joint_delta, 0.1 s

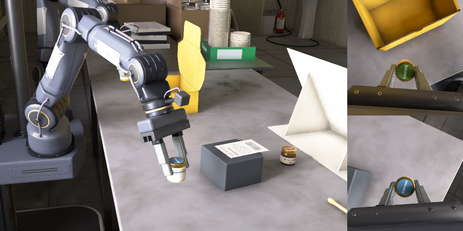R joints 24 22 -46 66 11 56 -9, 353 -712 91, 22 -34 -91, -84 -54 0, 40. L joints -60 4 -19 113 -19 61 19, 339 45 113, 25 -14 -96, -49 -87 0, 40. Torso joints 327. Base. Camera 135 -1556 532, 23 91 -35, 97 -23 2

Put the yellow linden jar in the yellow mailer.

R375422496608407473516490 L513588442362536535470490 B500500500
